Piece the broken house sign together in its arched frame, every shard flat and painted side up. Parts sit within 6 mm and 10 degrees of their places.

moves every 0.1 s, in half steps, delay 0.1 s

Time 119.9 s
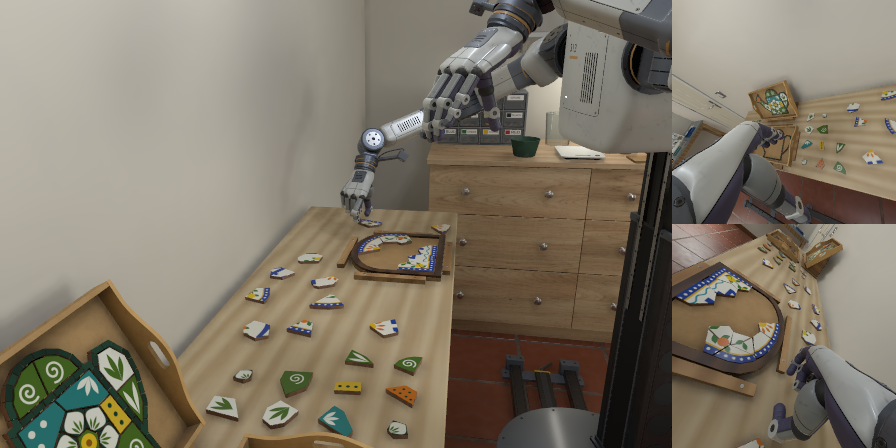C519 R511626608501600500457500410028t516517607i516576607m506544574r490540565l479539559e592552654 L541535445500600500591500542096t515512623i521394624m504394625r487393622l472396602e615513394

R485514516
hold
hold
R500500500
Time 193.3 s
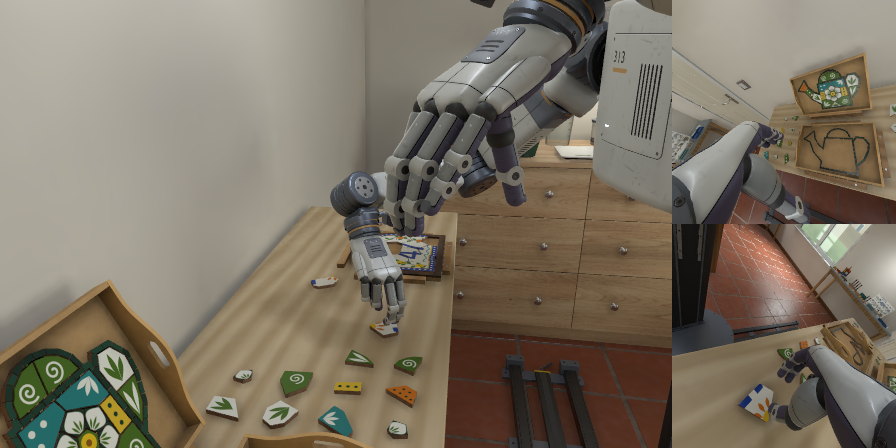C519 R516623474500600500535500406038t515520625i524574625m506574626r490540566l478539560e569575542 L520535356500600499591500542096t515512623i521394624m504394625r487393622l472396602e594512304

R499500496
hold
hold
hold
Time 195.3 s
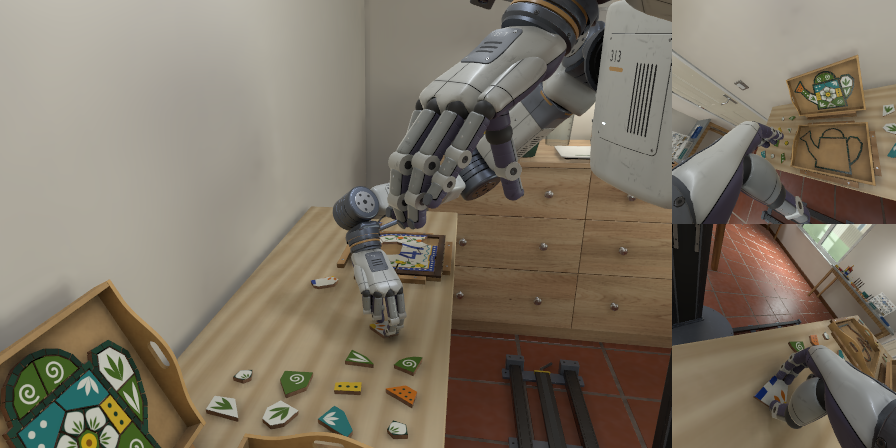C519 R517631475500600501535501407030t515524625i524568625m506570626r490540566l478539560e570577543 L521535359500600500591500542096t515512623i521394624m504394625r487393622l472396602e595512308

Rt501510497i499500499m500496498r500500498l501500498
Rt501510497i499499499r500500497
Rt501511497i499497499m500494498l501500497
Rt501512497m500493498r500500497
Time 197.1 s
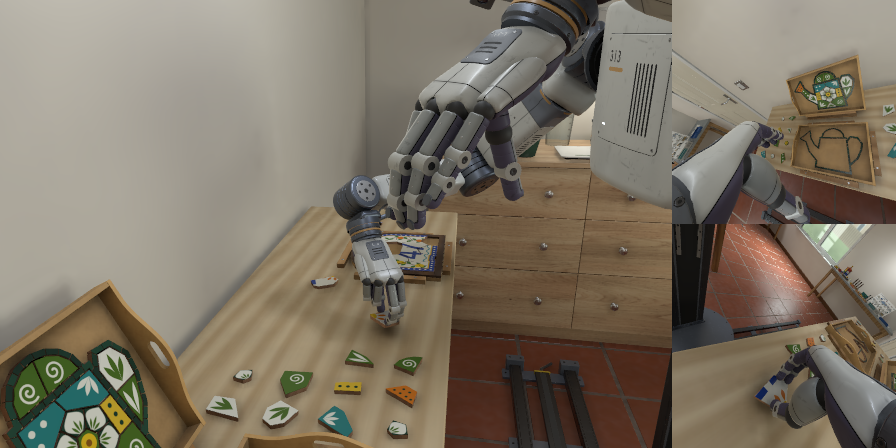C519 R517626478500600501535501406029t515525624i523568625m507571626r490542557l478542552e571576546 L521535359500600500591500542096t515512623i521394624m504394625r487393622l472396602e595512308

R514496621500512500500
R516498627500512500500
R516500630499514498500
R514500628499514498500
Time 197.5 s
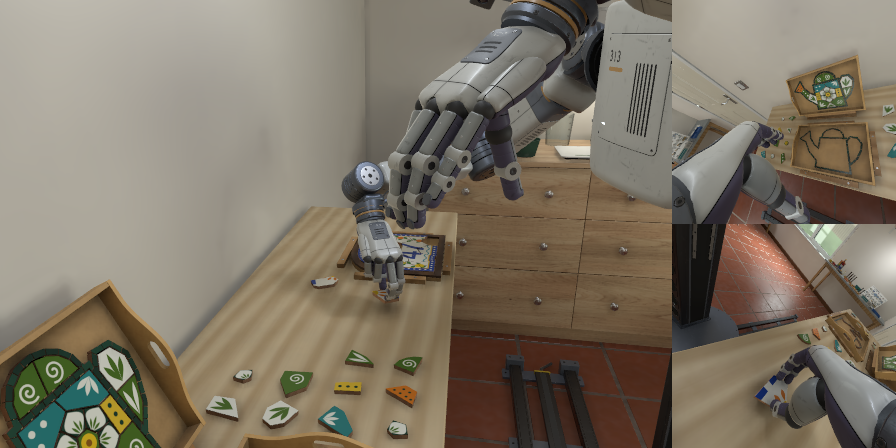C519 R520624501499600501528501404029t515525624i523568625m507571626r490542556l478541551e581570560 L521535359500600500591500542096t515512623i521394624m504394625r487393622l472396602e595512308

R514500628500512500500
R516500627502512499500
R517500629502512499500
R514500628500512500500
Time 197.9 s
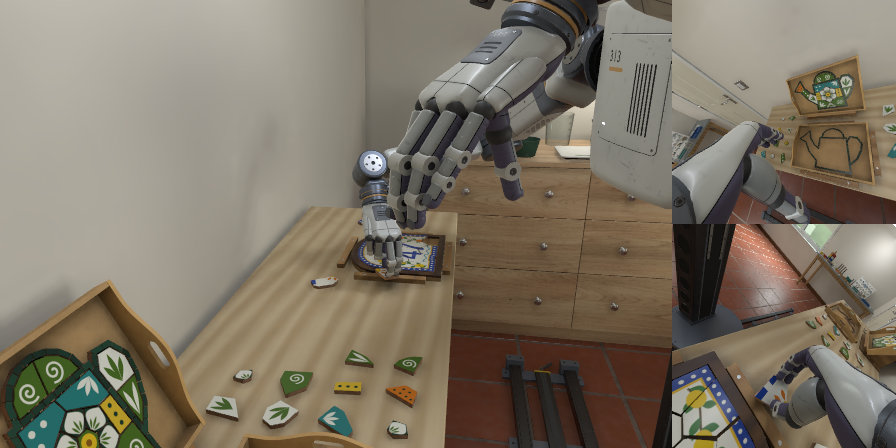C519 R523624528500600500518500402029t515525624i523568625m507571626r490542556l478541551e591562571 L521535359500600500591500542096t515512623i521394624m504394625r487393622l472396602e595512308

R514502628500512500500
R516504627502512499500
R514506611502512499500
R509506580501508502500
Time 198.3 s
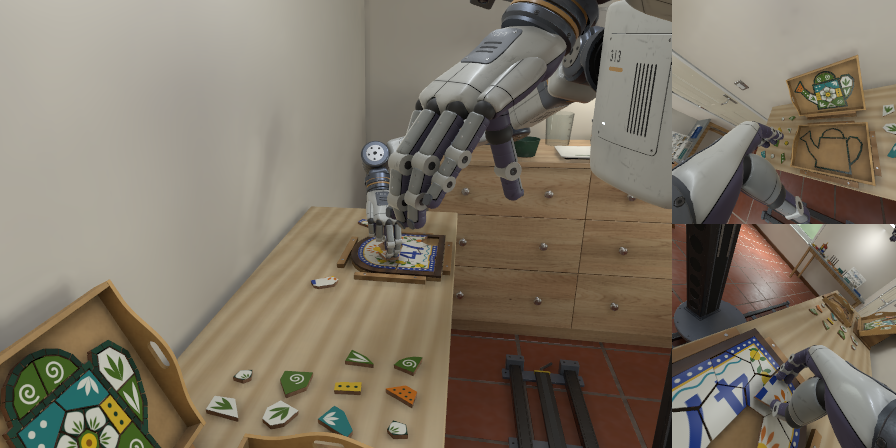C519 R526625554500600500510500400029t515525624i523568625m507571626r490542556l478541551e597555577 L521535359500600500591500542096t515512623i521394624m504394625r487393622l472396602e595512308

R507508547501504502500
hold
hold
R499498498502500499500
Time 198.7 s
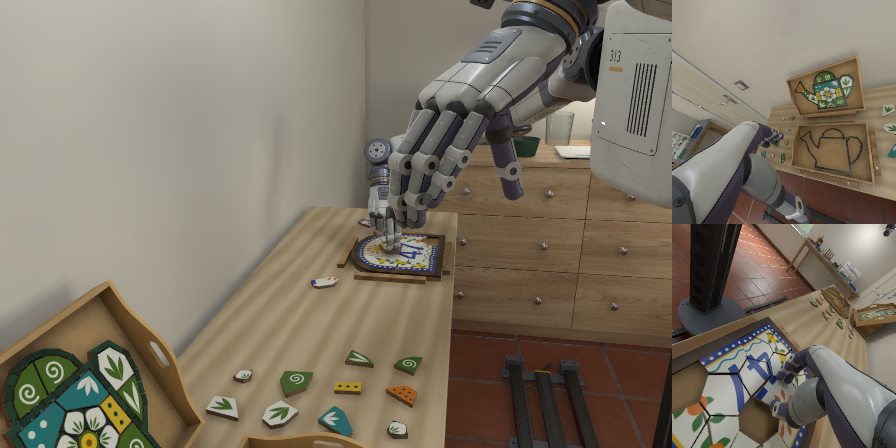C519 R528626566500600500505500400029t515525624i523568625m507571626r490542556l478541551e598553578 L521535359500600500591500542096t515512623i521394624m504394625r487393622l472396602e595512308

hold
R500500500
hold
R501502502
R501504502
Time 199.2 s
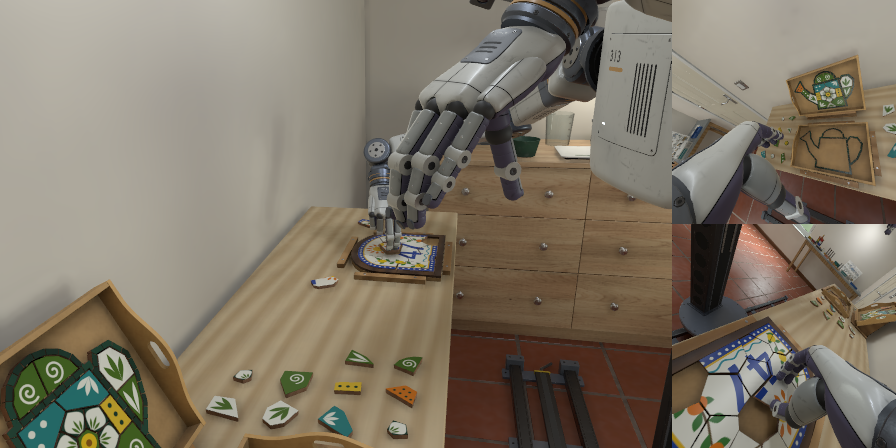C519 R528626566500600501505501400029t515525624i523568625m507571626r490542556l478541551e598553578 L521535359500600500591500542096t515512623i521394624m504394625r487393622l472396602e595512308

R503508500
R502512499
R500510500
R499506498
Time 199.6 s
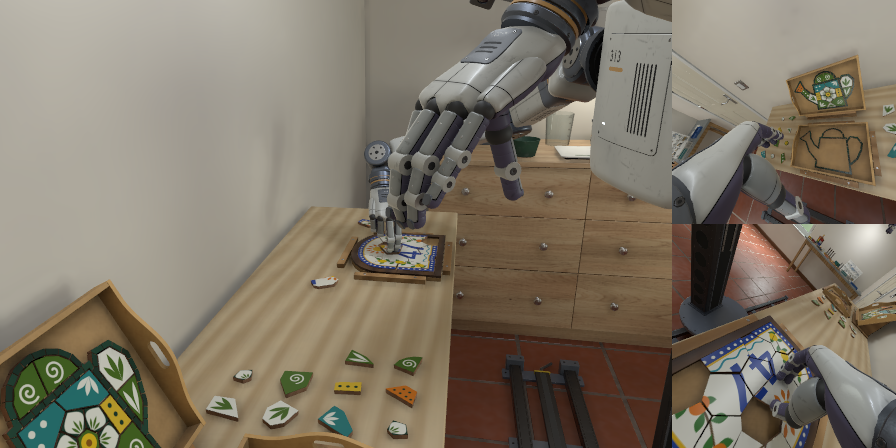C519 R528628566500600501505501400029t515525624i523568625m507571626r490542556l478541551e598554577 L521535359500600500591500542096t515512623i521394624m504394625r487393622l472396602e595512308

R500504497500498500500
R499502496
hold
hold
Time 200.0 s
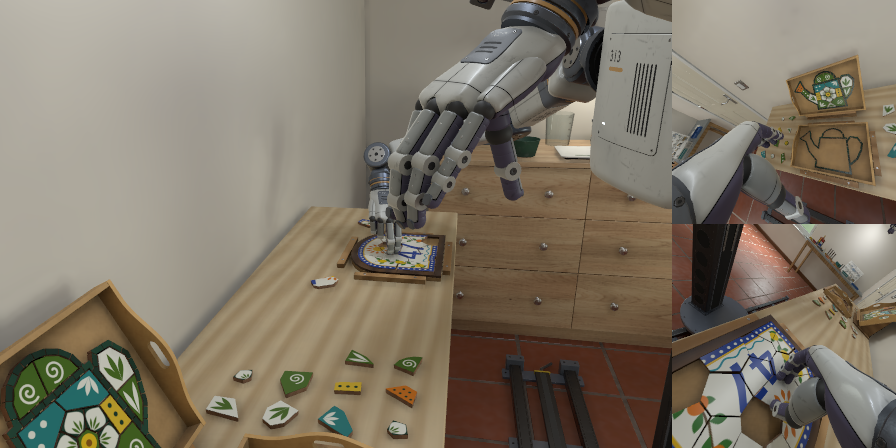C519 R528628565500600501506501400029t515525624i523568625m507571626r490542556l478541551e597555577 L521535359500600500591500542096t515512623i521394624m504394625r487393622l472396602e595512308

hold
Rt502515496i499495498m499492497l500500501
Rt501508498i500498499m500495498r500498502l501499503
Rt501499499i500502500m500499499r500499505l501498507
Rt500496500i501503501m500501500r500498509l501498505
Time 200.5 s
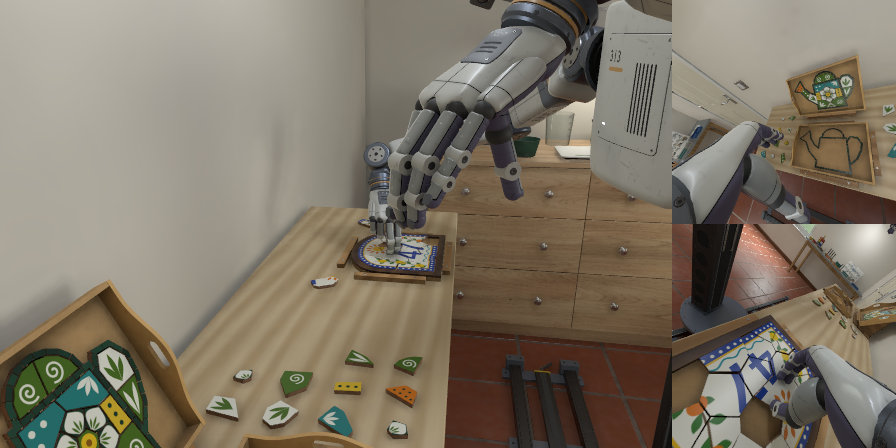C519 R528628565500600501506501400030t515525624i523569625m506571625r490541557l478541553e597555577 L521535359500600500591500542096t515512623i521394624m504394625r487393622l472396602e595512308

Rt500496500i500504501l500499503
Ri500502500l500500502
R500496500r500500502
R500486500e500486507
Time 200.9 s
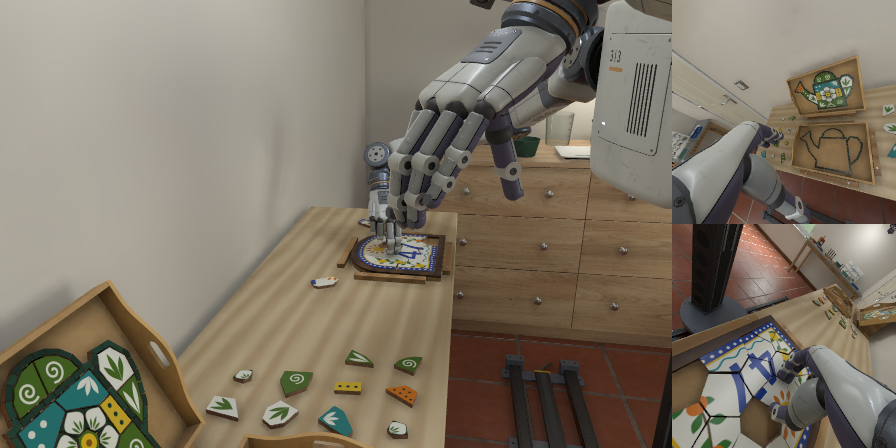C519 R528628565500600501506501400035t515522624i524572625m506572625r490540565l478539558e597555577 L521535359500600500591500542096t515512623i521394624m504394625r487393622l472396602e595512308

R492482493500498500500t501503500i500498500m500498500l501500502
R476486478500494500500t501508499i500496500m500496499r500500498l501500500
R450494452500490500500t500503500i500499500m500498500r500501500l500500501
R422498428500486500500t500508499i500497500m500496499r500501498l500500499
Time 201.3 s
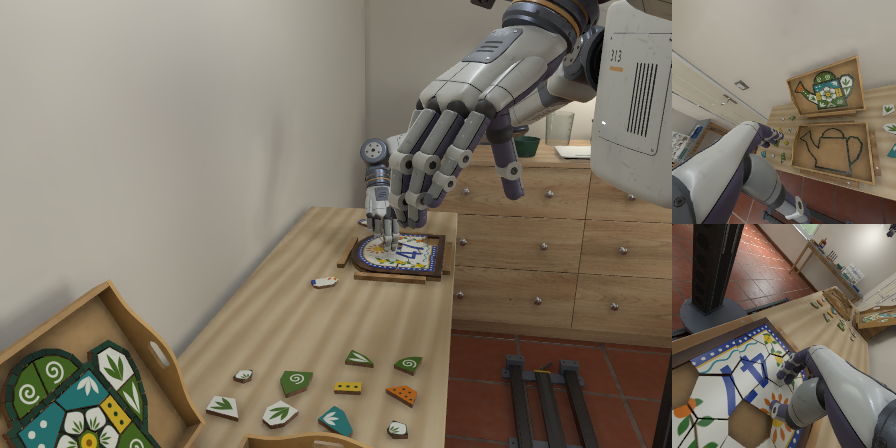C519 R525625562500600501509501400029t515526624i524569625m506570625r490540565l479539559e596554577 L521535359500600500591500542096t515512623i521394624m504394625r487393622l472396602e595512308

R403498412500482500500t499497500i500501500m500501500r500500501l500500501
R396498405500480500500
R396500405500480500500t500495501
R398504404500480500500
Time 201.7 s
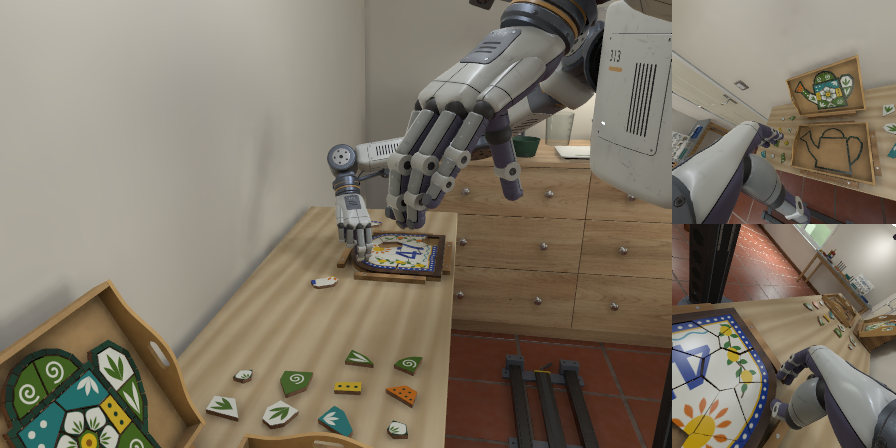C519 R505625545500600500521500402030t515525624i524569625m506570625r490540566l479539559e578561565 L521535359500600500591500542096t515512623i521394624m504394625r487393622l472396602e595512308

R411508416500482500500
R436512440501486502500
R462512466
hold
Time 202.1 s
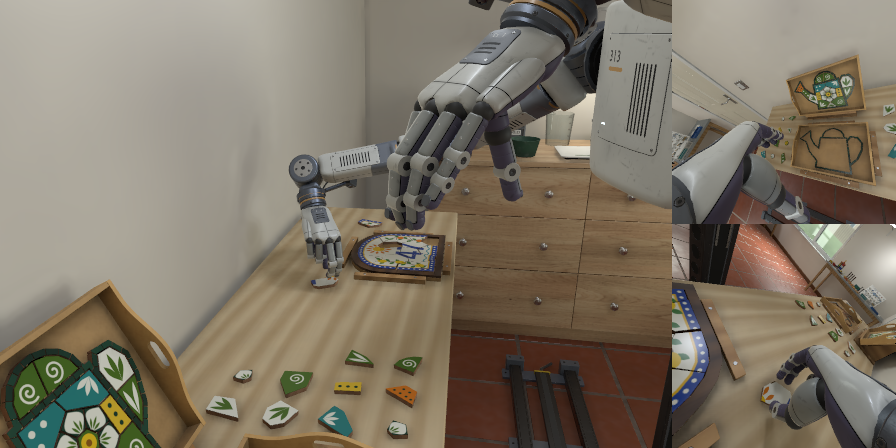C519 R489627529500600501533500405032t515524624i524570625m506570625r490540566l479539560e556561547 L521536359500600500591500542096t515512623i521394624m504394625r487393622l472396602e595512308

R499502498500500500500
R501500502
hold
R497502500
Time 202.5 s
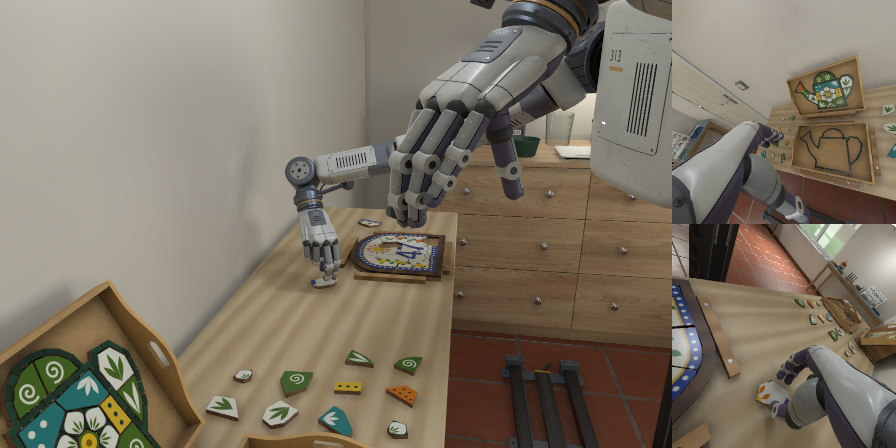C519 R488627529500600501533500406032t515524624i524570625m506570625r490540566l479539560e553560544 L521535359500600500591500542096t515512623i521394624m504394625r487393622l472396602e595512308

R498512501500502500500
R498520501500504500500
R500522500
R500514500
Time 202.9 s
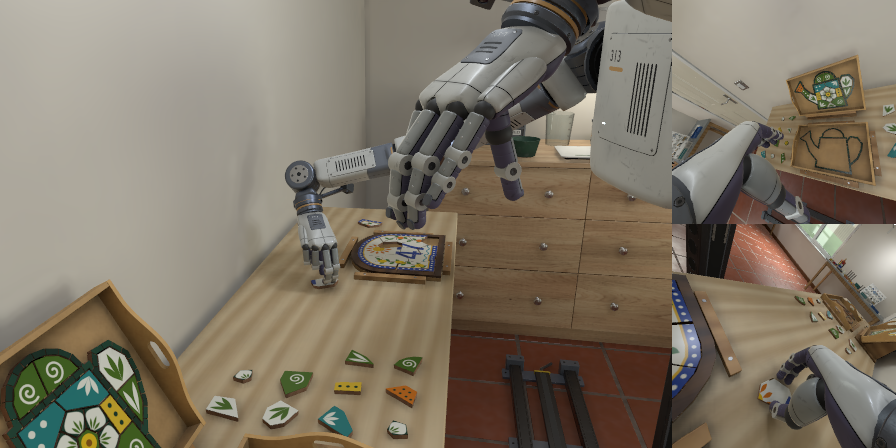C519 R488630529500600501531500405032t515524624i524570625m506570625r490540566l479539560e553560543 L521535359500600500591500542096t515512623i521394624m504394625r487393622l472396602e595512308

hold
hold
Rt500501500i500495500m500495500
Ri500489500m500489500
Ri500488500m500489500
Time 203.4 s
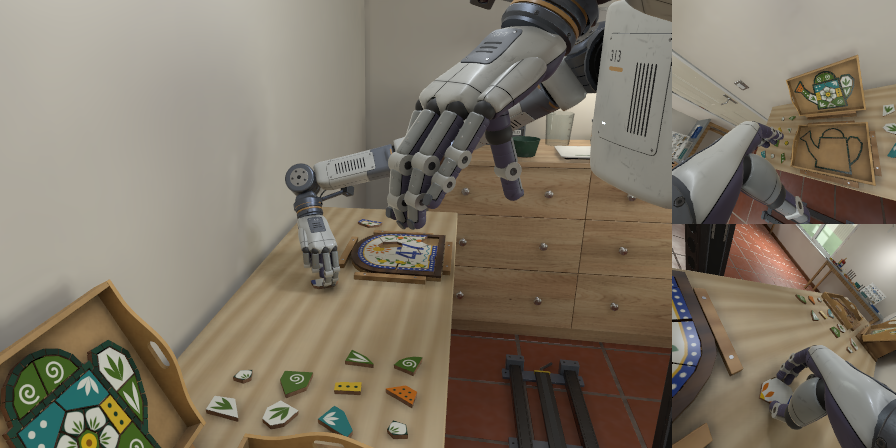C519 R488631529500600501531501405031t515524625i524569625m506569625r490540566l479539560e552561542 L521535359500600500591500542096t515512623i521394624m504394625r487393622l472396602e595512308

Rt500506499i500501499m500501499
Rt501513498i499500499m500500499r500500498l500500498
Rt501514497m500500498r500500497
Rt501512497l501500497
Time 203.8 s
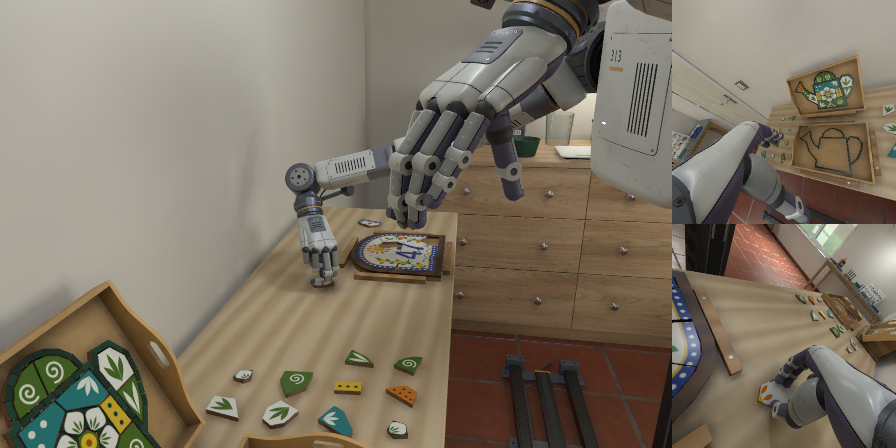C519 R488631529500600501531501405023t515526624i524563625m506565625r490540566l479539559e552561542 L521535359500600500591500542096t515512623i521394624m504394625r487393622l472396602e595512308

Rt501513497i500497499m500495498r500500497
Rt502513497i500496499r500500497l501501498
Rt502514497i500495499m499493498l500500498
R500502500t502515496r500500497l500500498
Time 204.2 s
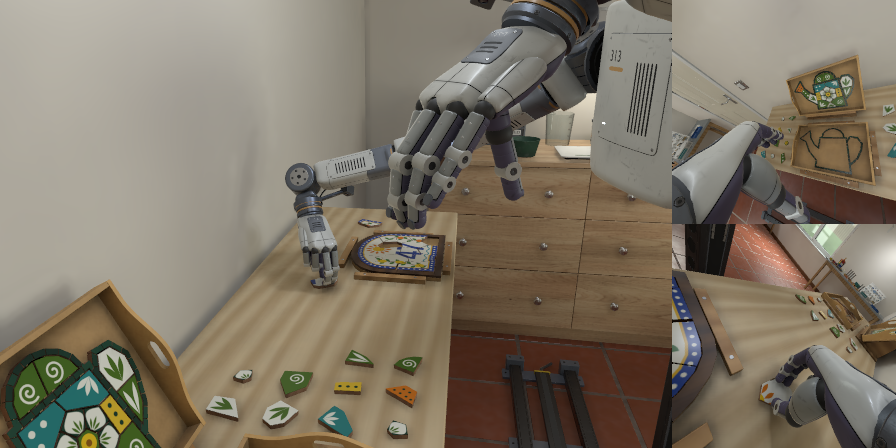C519 R488631529500600501531501405022t514528624i524564625m507566625r490540562l479540556e552560542 L521535359500600500591500542096t515512623i521394624m504394625r487393622l472396602e595512308

R500500500t502517495i499494498m499492497l500500498
R500494500
R500488500t503517495r500501498l500501498
R500482500
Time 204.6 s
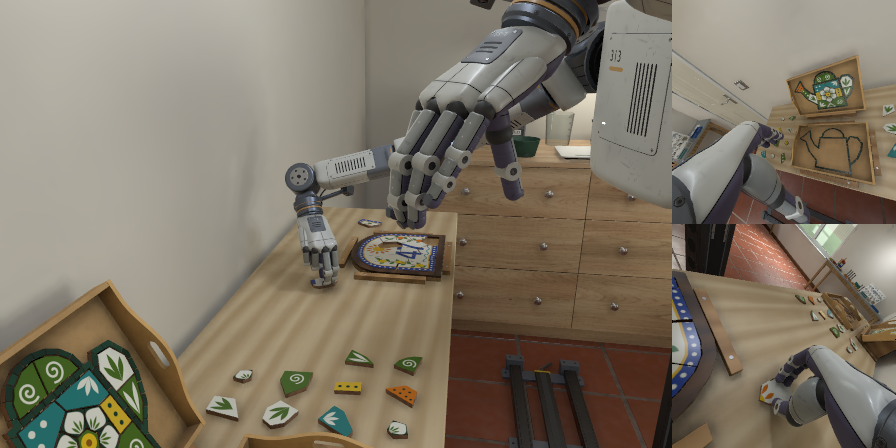C519 R488631529500600501531501405022t513528624i524564625m506567625r490540559l479540554e552561542 L521535359500600500591500542096t515512623i521394624m504394625r487393622l472396602e595512308

R500480500
R504478505500508500500r499501498l500501498
R508480511500524500500
R518486524500548500500e568514566
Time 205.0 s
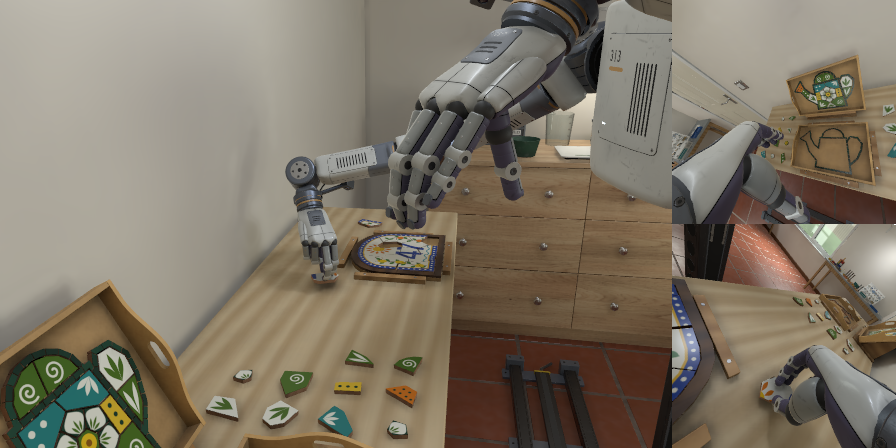C519 R488627529500600501529501404017t515532624i523558623m506570626r490541557l478541552e554561545 L521535359500600500591500542096t515512623i521394624m504394625r487393622l472396602e595512308

R529490536500574500500r500502499e601520584
R539494546500592500500t501510497i500498500m500492498
R543496548498600501500m500497500
R534498540498582501500t498491505i501502502m500501503r500498510l501497509
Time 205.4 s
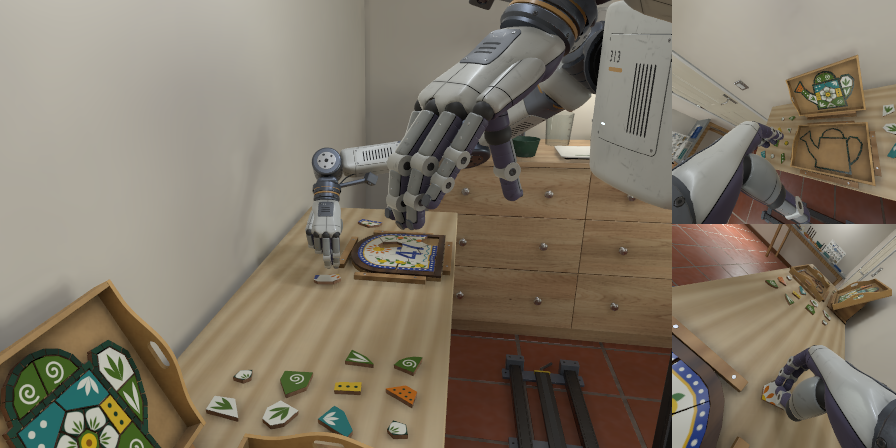C519 R493625535501600502483502402000t517545620i523558623m506559622r490543556l478542551e573564560 L521535359500600500591500542096t515512623i521394624m504394625r487393622l472396602e595513308

R517500520498542501500t499491505i501501502m500500503
Rt499493504i501500502m500499502r500498509
Rt500499500i500501500m500499500
R499500498500500500500t499500500i500499500m500498500
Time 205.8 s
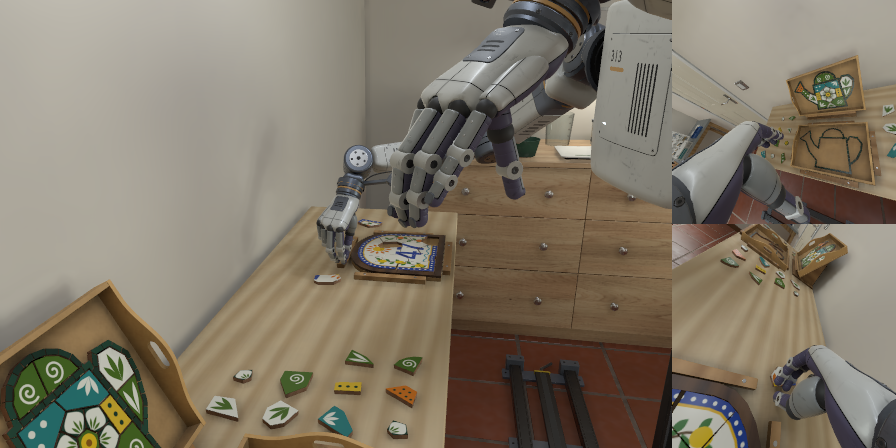C519 R497624541500600500448501414006t515537624i524558626m506558625r490540566l479538560e587564568 L521535359500600500591500542096t515512623i521394624m504394625r487393622l472396602e595513308

Rt499500500i500498500
Rt500499500
hold
hold
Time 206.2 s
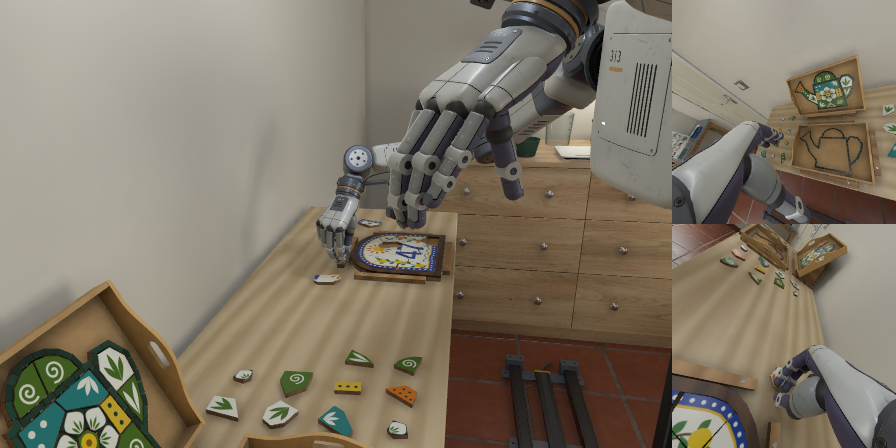C519 R497624540500600500448501415005t514537624i524557626m506556625r490540566l479539560e587564568 L521535359500600500591500542096t515512623i521394624m504394625r487393622l472396602e595513308

R494502495500492500500t500492500i500509500m500509500
R490504490500484500500t500487501i500514500m500514500
R481504481500470500500t500488500
R474506474500460500500i500507500
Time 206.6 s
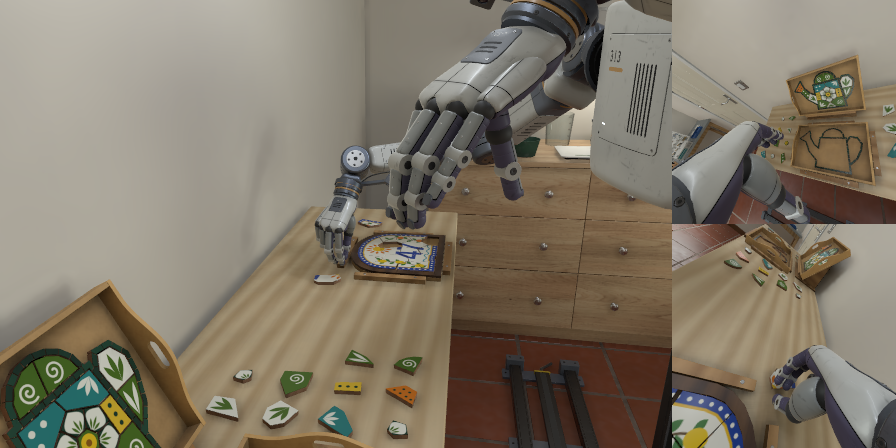C519 R496625539500600500453500412017t515531624i524563625m506563625r490540566l479539560e585564567 L521535359500600500591500542096t515512623i521394624m504394625r487393622l472396602e595513308

R469508471500456500500
R469512471500456500500t500499500
R476512478500464500500
R487508485502476499500
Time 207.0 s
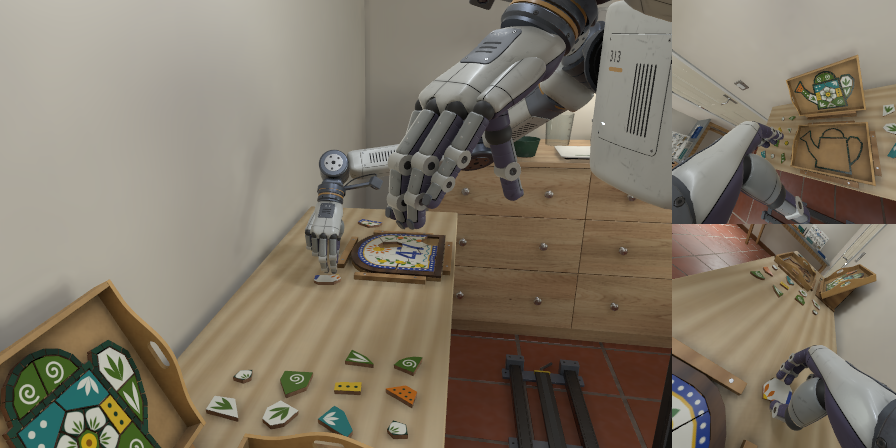C519 R491626534500600500481500402031t515524624i524570625m506570625r490540566l479539560e571565558 L521535359500600500591500542096t515512623i521394624m504394625r487393622l472396602e595513308

R495504494502488499500
hold
hold
R500512503
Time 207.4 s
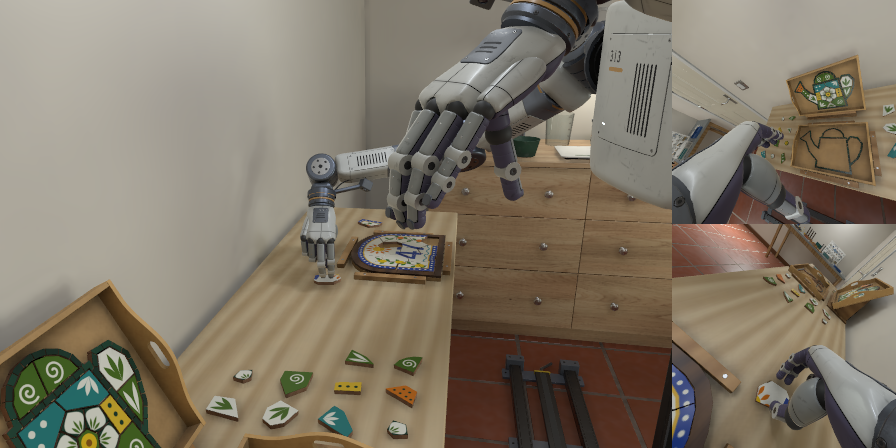C519 R489627532501600501492501400032t515524624i524570625m506570625r490540566l479539560e566565554 L521535359500600500591500542096t515512623i521394624m504394625r487393622l472396602e595513308

R498522504
R498522501
R500512500
R500506500
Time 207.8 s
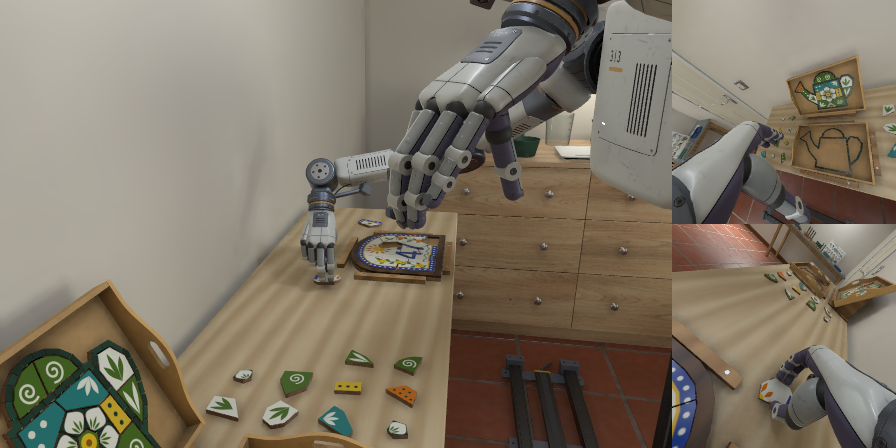C519 R489631532501600501492501400032t515524624i524570625m506570625r490540566l479539560e565565552 L521535359500600500591500542096t515512623i521394624m504394625r487393622l472396602e595513308

hold
hold
Ri500494500m500494500
Ri500488500m500488500
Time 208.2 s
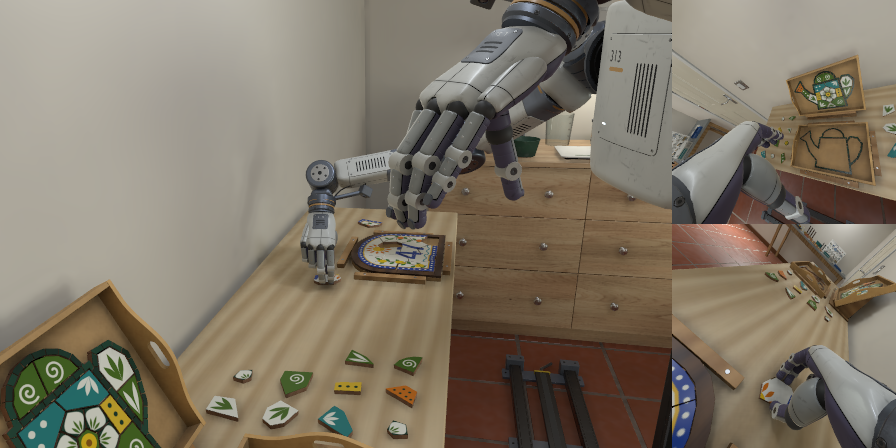C519 R489631532500600501492501400032t515524624i524570625m506570625r490540566l479539560e565565552 L521535359500600500591500542096t515512623i521394624m504394625r487393622l472396602e595513308

Rt500501500i500495500m500496500
Rt501508499i499499499m500500499r500500499l500501499
Rm500503498r500500497l500501498
Rt501511498i499498499m500498498l501500497
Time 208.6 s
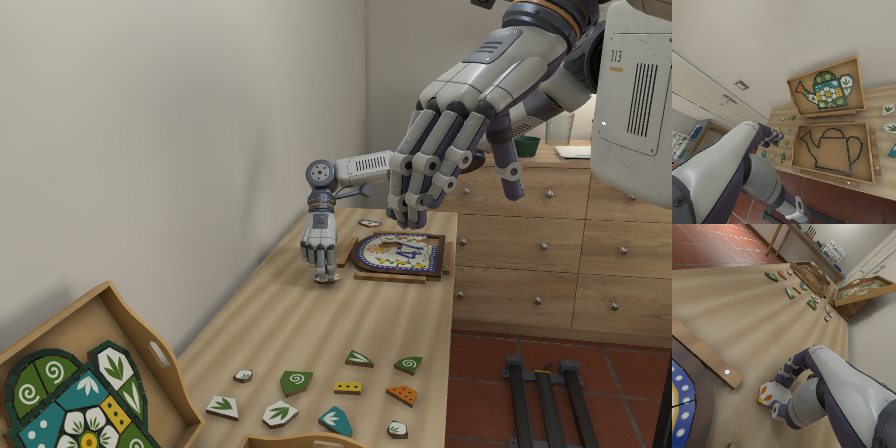C519 R489631532500600501492501400024t515526624i523565625m506566625r490540565l479539559e565565552 L521535359500600500591500542096t515512623i521394624m504394625r487393622l472396602e595513308

R500502500t501510498i500496499m500496499r500500497l501500497
Rt501511498m500495499r500500497
Rt501512498i500496499l500501498
Rt501513497m500494498r500501497l500501498
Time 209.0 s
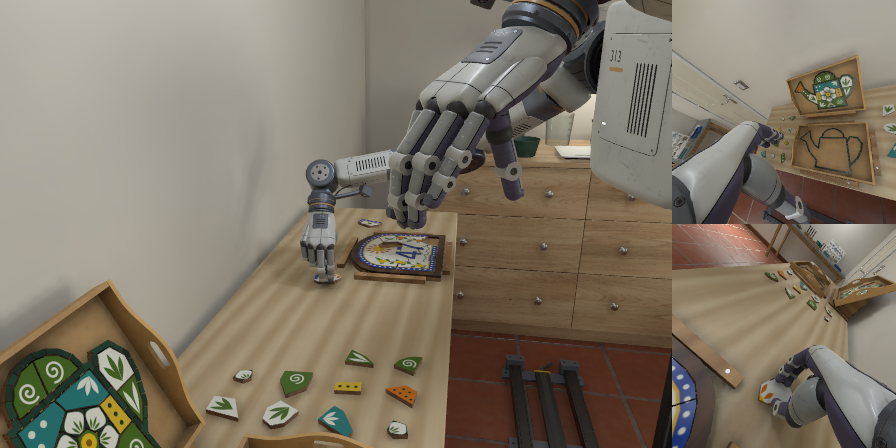C519 R489631533500600501492501400022t515527624i524563625m506566625r490540562l479539556e565565552 L521535359500600500591500542096t515512623i521394624m504394625r487393622l472396602e595513308

Rt501514496i499495499
Rt502515496m500493498r500501498l500501498
hold
Rt502517495i499494498m499492497r500501498l500501498
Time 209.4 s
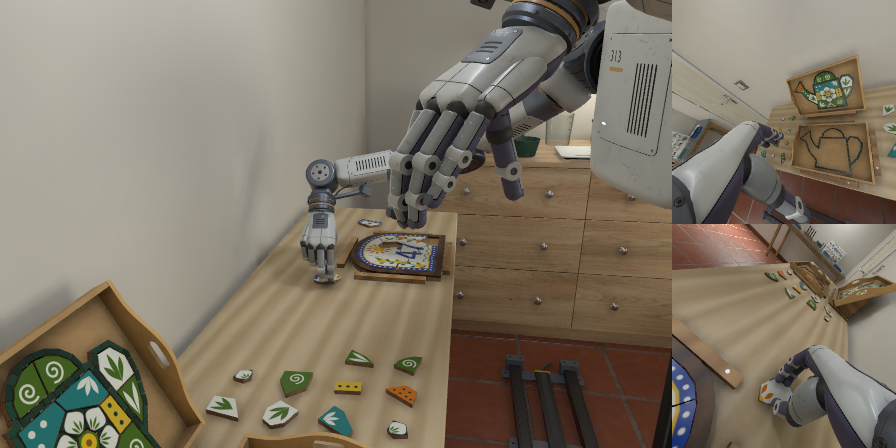C519 R489631533500600501492501400022t514528624i523563625m507566625r490541559l479541553e565565552 L521535359500600500591500542096t515512623i521394624m504394625r487393622l472396602e595513308

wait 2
R500500500r499501498l500501499
R500498500
R500492500
R500484500
R500480500
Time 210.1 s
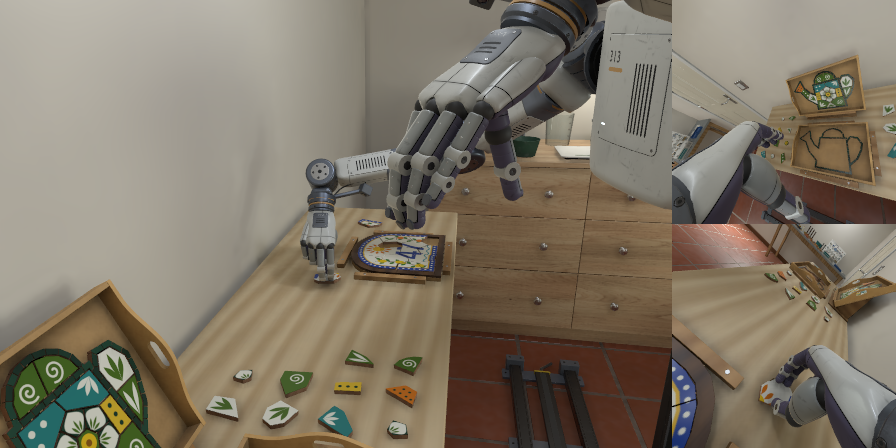C519 R489630533501600501492501400022t514528624i523563625m506566625r490543556l478542551e565565553 L521535359500600500591500542096t515512623i521394624m504394625r487393622l472396602e595513308

R501478502500502500500
R508480507498514501500
R515484517500534500500
R526488533500562500500
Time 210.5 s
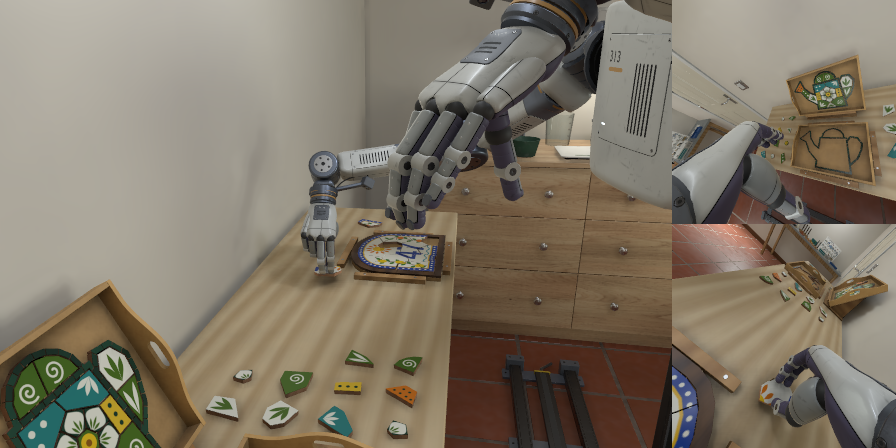C519 R490626534500600501485501401022t514528624i523563625m506566625r490543556l478542551e567565555 L521535359500600500591500542096t515512623i521394624m504394625r487393622l472396602e595513308

R536492543500584500500
R544496550500596500500e620482573
R545498549498598501500e613468566
R543498545498598501500e604484540
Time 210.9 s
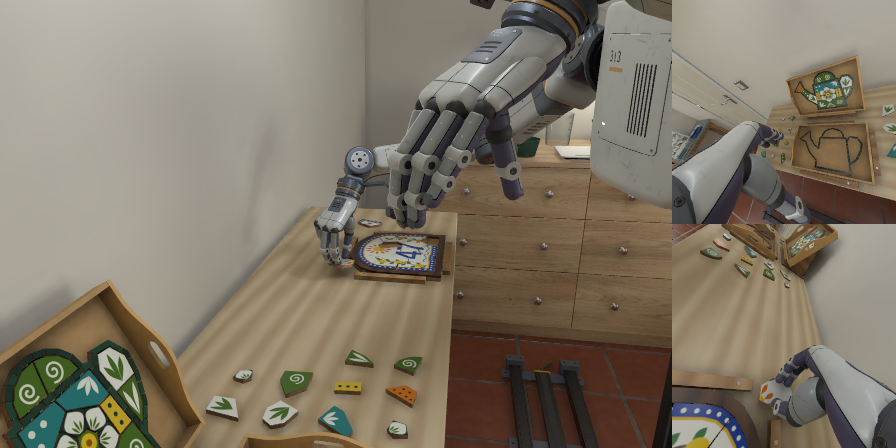C519 R497625543501600501432502426022t514528624i523563625m506566625r490543556l478542551e587564568 L521535359500600500591500542096t515512623i521394624m504394625r487393622l472396602e595513308

R541498542498596501500e595518508
R539500543500594500500e583534489
R540502548500596500500e572540477
R541502549500598500500e560552461
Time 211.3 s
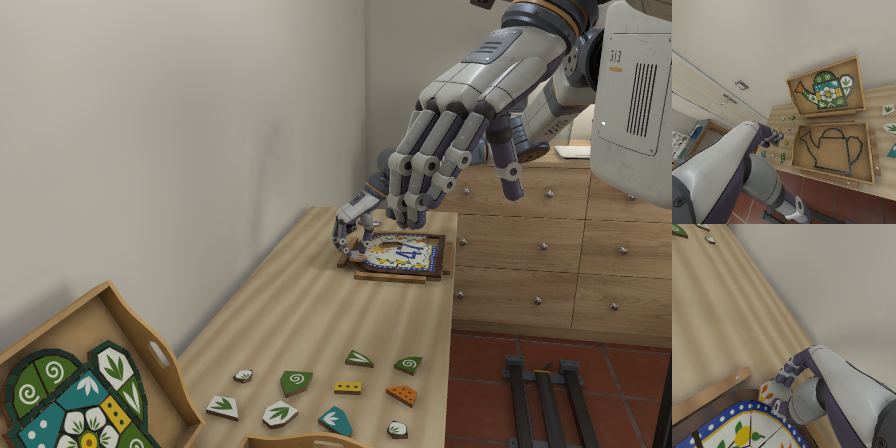C519 R506624552501600500401501485022t514528624i523563625m506566625r490543556l478542551e607565572 L521535359500600500591500542096t515512623i521394624m504394625r487393622l472396602e595513308

R541502549500600500500
R544502550499602498500
R544502550500600497500
R544504550500602497500
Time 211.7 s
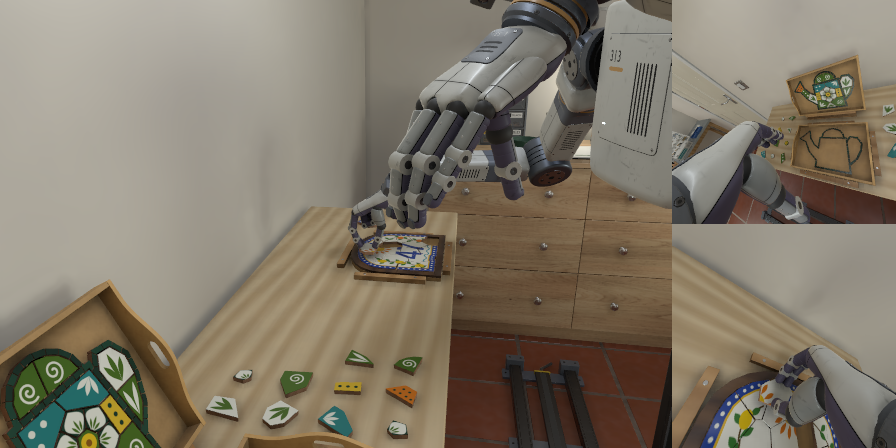C519 R514624562499600499415500552022t514528624i523563625m506566625r490543556l478542551e618576563 L521535359500600500591500542096t515512623i521394624m504394625r487393622l472396602e595512308

R543504548500600497500
R543508545500602497500
R542510544500598497500e457536447
R535512534500582497500e458524463
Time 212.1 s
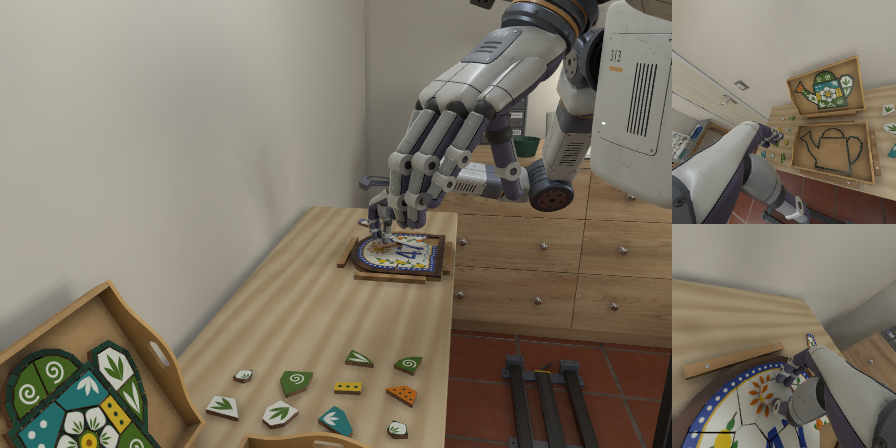C519 R523624572499600500469500595022t514528624i523563625m506566625r490543556l478542551e615587549 L521535359500600500591500542096t515512623i521394624m504394625r487393622l472396602e595512308

R525510524498558497500e467514475
R513506511498530497500
R504502502499512498500
hold
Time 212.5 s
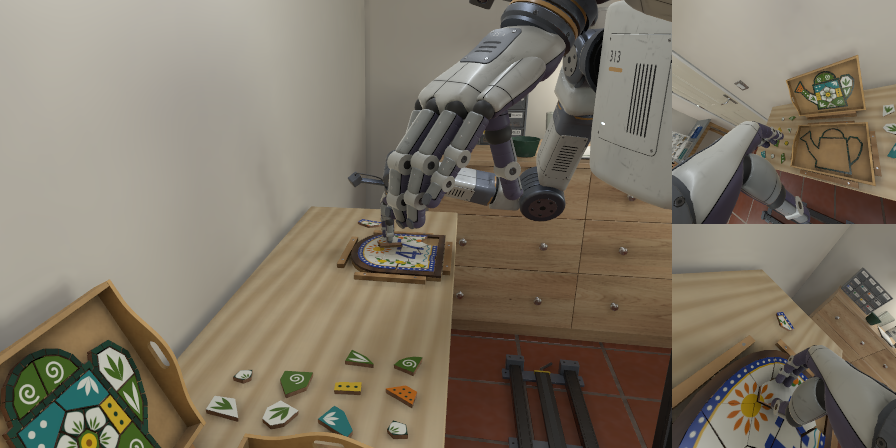C519 R527626577499600499504501600022t514528624i523563625m506566625r490543556l478542551e609591544 L521535359500600500591500542096t515512623i521394624m504394625r487393622l472396602e595513308

hold
hold
R500502500
R500502500502500499500
R501500502513500501500
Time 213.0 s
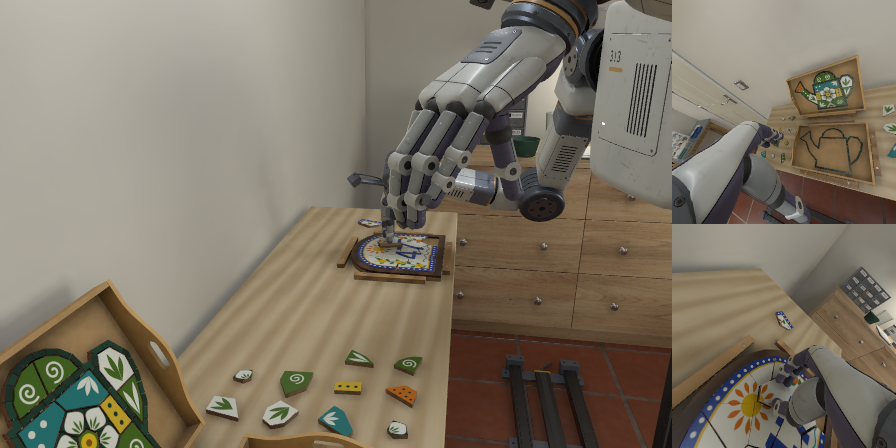C519 R527626577499600499505501600022t514528624i523563625m506566625r490543556l478542551e609591543 L521535359500600500591500542096t515512623i521394624m504394625r487393622l472396602e595513308

R504498502525502504500
R504500499530502503500
R502504496527500503500
R499506496517500503500
